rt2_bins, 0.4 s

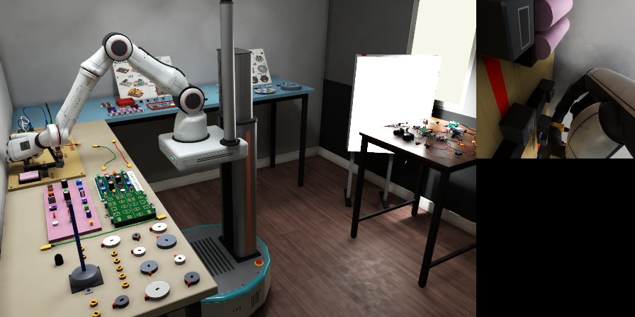R 739 -226 890, 3 -87 -49, 100 3 1, 0, tips 25 52 154, 28 80 156, 9 64 89, -14 61 79, -31 59 72. Base. Camera 606 1560 1516, -41 -82 -39, -89 45 -2

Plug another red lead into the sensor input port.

0 129 128 134 136 128 128 247 128 126 128 128 131 128 128 128 129 128 128 129 127 129 128 128 128 128
